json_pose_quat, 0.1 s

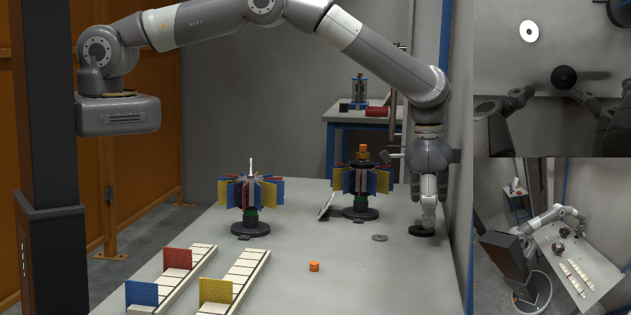R 615 -494 907, 5 -5 -100, 71 71 0, 63, tips 0 -44 170, 30 124 157, 0 42 172, -30 125 157. Base. Camera -358 -1433 1296, 46 87 -20, 88 -47 0
{"arm": {"position": [0.615, -0.494, 0.907], "rotation": [0.031, 0.382, 0.923, -0.013], "gripper": 0.063, "thumb": [0.000, -0.044, 0.170], "index": [0.030, 0.124, 0.157], "middle": [0.000, 0.042, 0.172], "ring": [-0.030, 0.125, 0.157]}, "base": [0.000, 0.000, 0.000]}

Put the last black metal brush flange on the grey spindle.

{"arm": {"position": [0.619, -0.480, 0.903], "gripper": 0.064, "thumb": [0.000, -0.045, 0.170], "index": [0.030, 0.124, 0.156]}}
